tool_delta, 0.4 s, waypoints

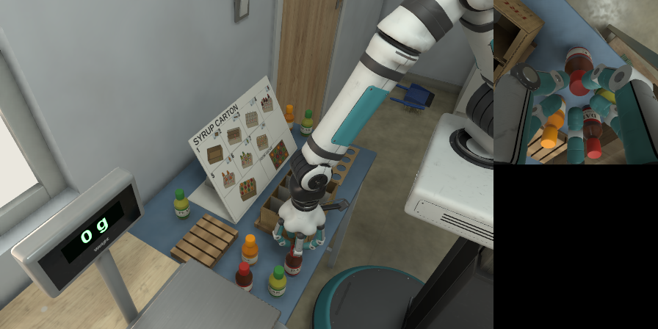R 133 738 505, 0 100 0, -69 0 -72, 32, tips 0 -24 147, 23 -7 147, 14 19 146, -14 19 146, -23 -7 147. Base. Camera 870, 1 69 73, 100 -1 0

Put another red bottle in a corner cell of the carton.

R503504529499501501501t500500500i500500500m500500500r500500500l500500500 B500500500
